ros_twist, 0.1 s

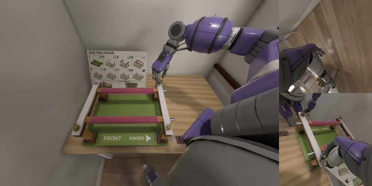R 372 -405 978, -1 -18 -98, 7 98 -19, 17, tips 15 31 124, 23 63 125, 6 63 125, -10 40 66. L -195 246 483, -65 -65 -40, 31 -70 64, 96, tips 15 12 123, 21 -106 124, 4 -106 125, -13 -107 122. Base. Head -40 50. Camera 139 -50 1326, 49 -42 -76, -64 -76 0

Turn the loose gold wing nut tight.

right_twist: {linear: {x: 0.006, y: 0.000, z: -0.028}, angular: {x: 0.03, y: -0.03, z: 1.86}}
right_gripper: {position: 0.017}
right_thumb: {thumb_x: 0.000, thumb_y: 0.000, thumb_z: 0.000}
right_index: {index_x: 0.000, index_y: 0.000, index_z: 0.000}
right_middle: {middle_x: 0.000, middle_y: 0.000, middle_z: 0.000}
right_ring: {ring_x: 0.000, ring_y: 0.000, ring_z: 0.000}
left_twist: {linear: {x: 0.000, y: 0.000, z: 0.000}, angular: {x: 0.00, y: 0.00, z: 0.00}}
left_gripper: {position: 0.096}
left_thumb: {thumb_x: 0.000, thumb_y: 0.000, thumb_z: 0.000}
left_index: {index_x: 0.000, index_y: 0.000, index_z: 0.000}
left_middle: {middle_x: 0.000, middle_y: 0.000, middle_z: 0.000}
left_ring: {ring_x: 0.000, ring_y: 0.000, ring_z: 0.000}
cmd_vel: {linear: {x: 0.000, y: 0.000}, angular: {z: 0.00}}
head: {pan: 0.00, tilt: 0.00}
